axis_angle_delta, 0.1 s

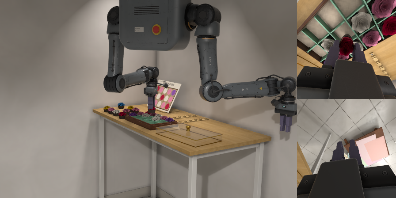R 200 -590 886, 0 0 -100, -28 -96 0, 16. L 339 222 883, 0 0 -100, 97 24 0, 33. Base. Camera -1572 -919 1299, 84 51 -16, 52 -85 1

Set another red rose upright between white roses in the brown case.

right position: 0.0 0.0 0.0; rotation: -0.45 -0.88 -0.15 0.1
left position: -0.6 -0.1 0.0; rotation: 0.00 0.00 1.00 2.7; gripper: 3.1
